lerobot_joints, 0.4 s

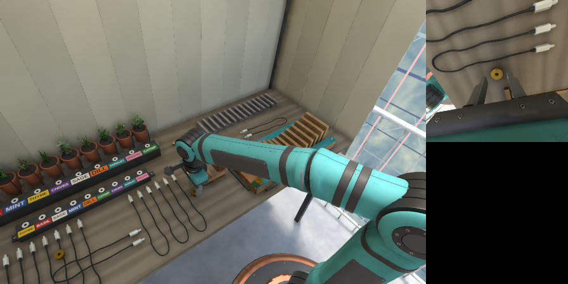R joints -30 -7 120 0 67 108, 487 250 42, 0 0 -100, 98 22 0, 42. Base. Camera -26 397 805, 66 -27 -70, -36 -93 3
{"j1.pos": -30.5, "j2.pos": -7.2, "j3.pos": 120.0, "j4.pos": -0.3, "j5.pos": 67.3, "j6.pos": 108.0, "grip.pos": 38, "forward.pos": 0.0, "left.pos": 0.0, "turn_left.pos": 0.0}

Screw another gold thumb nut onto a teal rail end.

{"j1.pos": -30.5, "j2.pos": -6.9, "j3.pos": 120.6, "j4.pos": 0.0, "j5.pos": 66.3, "j6.pos": 107.9, "grip.pos": 38, "forward.pos": 0.1, "left.pos": 0.2, "turn_left.pos": 0.0}
